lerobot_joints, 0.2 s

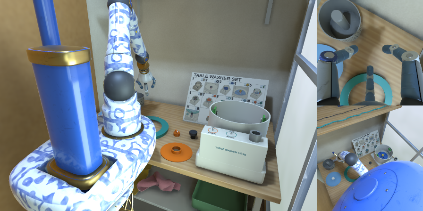R joints -33 32 -17 113 46 10 69, 576 177 158, 46 15 -88, 0 -99 -17, 60, tips 0 -38 147, 33 19 147, -33 19 147. Torso joints 589. Base. Camera -499 -418 569, 83 40 -39, 43 -90 0
{"j1.pos": -33.0, "j2.pos": 32.2, "j3.pos": -16.9, "j4.pos": 112.8, "j5.pos": 46.5, "j6.pos": 10.4, "j7.pos": 69.0, "grip.pos": 42, "thumb_x.pos": 0.0, "thumb_y.pos": -37.7, "thumb_z.pos": 146.8, "index_x.pos": 33.1, "index_y.pos": 19.3, "index_z.pos": 146.8, "middle_x.pos": -33.1, "middle_y.pos": 19.0, "middle_z.pos": 146.7, "t1.pos": 588.7, "forward.pos": 0.0, "left.pos": 0.0, "turn_left.pos": 0.0}

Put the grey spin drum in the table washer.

{"j1.pos": -37.6, "j2.pos": 38.5, "j3.pos": -17.1, "j4.pos": 104.6, "j5.pos": 48.3, "j6.pos": 11.7, "j7.pos": 73.9, "grip.pos": 42, "thumb_x.pos": 0.0, "thumb_y.pos": -37.7, "thumb_z.pos": 146.7, "index_x.pos": 32.7, "index_y.pos": 19.4, "index_z.pos": 146.2, "middle_x.pos": -33.2, "middle_y.pos": 19.1, "middle_z.pos": 146.7, "t1.pos": 588.7, "forward.pos": 0.0, "left.pos": 0.1, "turn_left.pos": 0.0}
